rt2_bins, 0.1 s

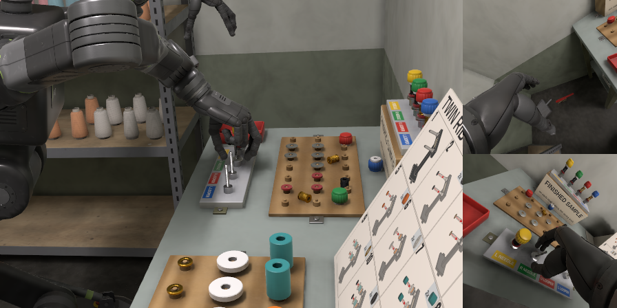R 469 -199 42, 3 -1 -100, 97 -26 4, 33, tips 14 23 124, 24 71 125, 7 72 126, -10 41 66, -22 40 59. L 468 252 196, 0 0 -100, -100 0 0, 96, tips 15 12 123, 21 -106 124, 4 -106 125, -13 -107 122, -28 -104 102. Base. Camera 363 -1309 508, 8 92 -39, 99 -12 -7

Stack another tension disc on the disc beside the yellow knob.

0 131 128 141 128 128 128 165 128 128 128 128 128 128 128 128 128 128 128 128 129 127 129 128 128 128 128 128 128 0 128 128 128 128 128 128 128 128 128 128 128 128 128 128 128 128 128 128
